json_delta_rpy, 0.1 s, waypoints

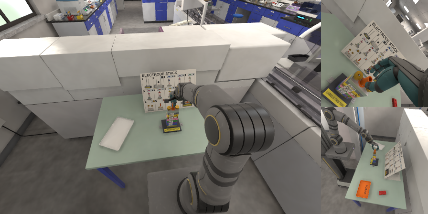R 504 3 237, 0 0 -100, 100 0 0, 25, tips 13 20 105, 20 59 105, 5 58 105. Base. Head -8 48. Camera 18 148 762, 66 -9 -74, -14 -99 0

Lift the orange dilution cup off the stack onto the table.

{"arm": {"position": {"x": -0.9, "y": -0.5, "z": -23.2}, "rotation": {"roll": 0.0, "pitch": -0.1, "yaw": 0.0}, "grip": 0.31, "thumb": {"thumb_x": -0.1, "thumb_y": 0.1, "thumb_z": 0.0}, "index": {"index_x": 0.0, "index_y": 0.3, "index_z": 0.0}, "middle": {"middle_x": 0.0, "middle_y": 0.2, "middle_z": 0.1}}, "base": {"forward": 0.5, "left": 0.6, "turn_left": 0.0}}
